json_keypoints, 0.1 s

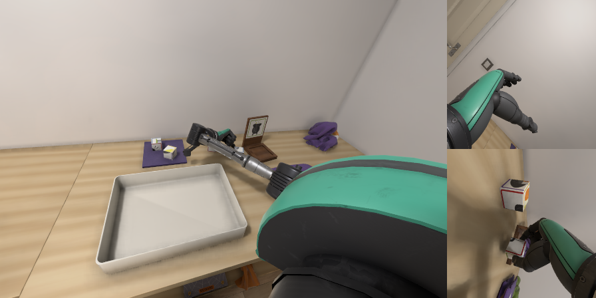R 454 -577 845, -63 -52 -58, 63 -77 0, 21, tips 15 22 124, 15 71 125, 6 45 63, -11 43 56, -22 42 51. L 555 212 1337, 27 -96 3, -94 -28 -19, 96, tips 15 12 123, 21 -106 124, 4 -106 125, -13 -107 122, -28 -104 102. Base. Head -48 31. Camera 127 -67 1287, 49 -64 -59, -74 -66 11
{"right": {"points": [529.8, -515.3, 914.4, 440.9, -561.1, 844.9, 467.1, -593.2, 844.9], "thumb": [14.6, 21.7, 124.2], "index": [15.0, 71.4, 125.4], "middle": [6.5, 44.7, 62.5], "ring": [-10.5, 43.4, 55.6], "little": [-22.2, 41.9, 50.6]}, "left": {"points": [521.7, 327.6, 1333.6, 500.0, 196.3, 1326.4, 609.3, 228.3, 1348.2], "thumb": [15.1, 12.0, 123.1], "index": [21.1, -105.6, 124.2], "middle": [4.0, -106.2, 125.3], "ring": [-12.6, -106.9, 121.5], "little": [-28.1, -104.4, 102.2]}, "base": [0.0, 0.0, 0.000], "head": [-0.843, 0.535]}

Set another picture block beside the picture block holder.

{"right": {"points": [531.8, -515.1, 911.3, 447.2, -567.1, 842.7, 463.9, -587.6, 842.7], "thumb": [15.5, 35.6, 121.2], "index": [16.6, 58.4, 122.4], "middle": [6.5, 44.7, 62.4], "ring": [-10.8, 43.7, 55.5], "little": [-21.7, 41.9, 50.6]}, "left": {"points": [521.6, 327.7, 1333.5, 499.9, 196.4, 1326.4, 609.3, 228.4, 1348.1]}, "base": [-0.1, 0.3, 0.000]}
